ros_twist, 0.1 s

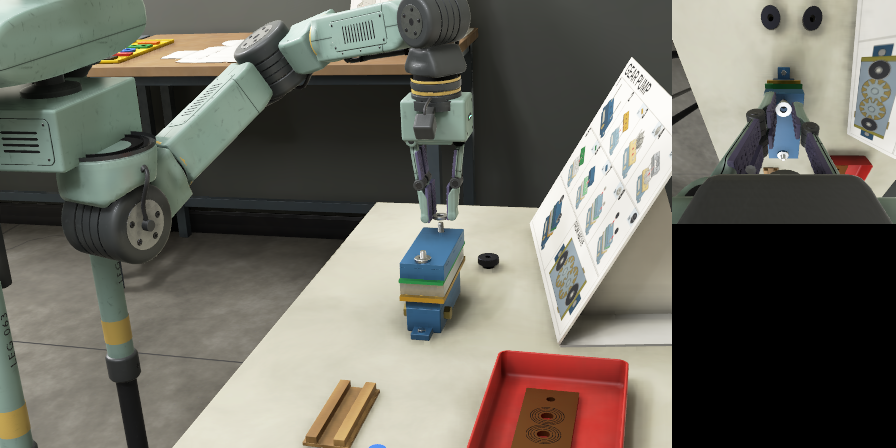R 649 111 990, 0 0 -100, 100 1 0, 19. Base. Camera 920 -1076 1406, -31 89 -34, 95 31 -7

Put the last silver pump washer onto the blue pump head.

twist: {linear: {x: 0.000, y: 0.001, z: -0.012}, angular: {x: 0.00, y: 0.00, z: 0.00}}
gripper: {position: 0.009}
cmd_vel: {linear: {x: 0.000, y: 0.000}, angular: {z: 0.00}}
